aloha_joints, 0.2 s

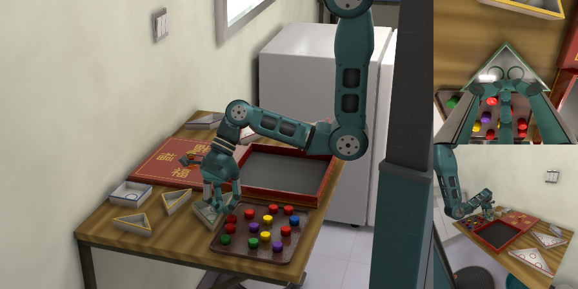R joints -25 -9 116 32 -83 128, 312 172 25, 0 0 -100, -17 -99 0, 0, tips 0 -6 151, 6 3 152, -10 6 152. Torso joints 741. Base. Camera -495 1176 820, 57 -70 -43, -79 -61 -4
[-0.439, -0.156, 2.023, 0.558, -1.440, 2.230, 0.00, 0.000, -0.006, 0.151, 0.006, 0.003, 0.152, -0.010, 0.006, 0.152, 0.741, 0.000, 0.000, 0.000]

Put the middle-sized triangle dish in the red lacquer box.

[-0.438, -0.155, 2.023, 0.558, -1.441, 2.231, 0.12, 0.000, 0.012, 0.140, -0.018, -0.011, 0.132, 0.016, -0.009, 0.133, 0.741, 0.000, 0.000, 0.000]
